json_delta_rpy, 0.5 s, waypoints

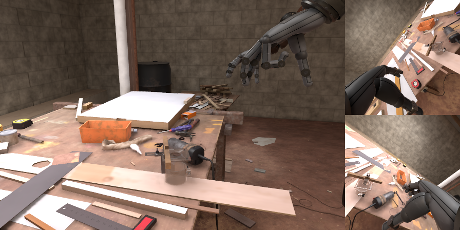R 532 -147 1058, 20 19 -96, 95 -26 15, 81, tips 13 -10 103, 18 89 104, 3 90 105, -11 90 102. L 475 254 1109, 0 0 -100, -100 0 0, 81, tips 13 11 103, 20 -89 104, 5 -89 105, -9 -34 56. Camera 531 717 1175, 26 -92 -28, -96 -27 -1

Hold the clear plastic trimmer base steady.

{"right": {"position": {"x": 33.5, "y": 52.3, "z": -94.5}, "rotation": {"roll": 23.8, "pitch": -11.4, "yaw": -26.0}}, "left": {"thumb": {"thumb_x": 0.0, "thumb_y": -0.3, "thumb_z": 0.1}, "index": {"index_x": 0.1, "index_y": -0.1, "index_z": 0.0}, "middle": {"middle_x": -0.4, "middle_y": 0.0, "middle_z": 0.0}, "ring": {"ring_x": 0.0, "ring_y": 0.0, "ring_z": -0.1}}}
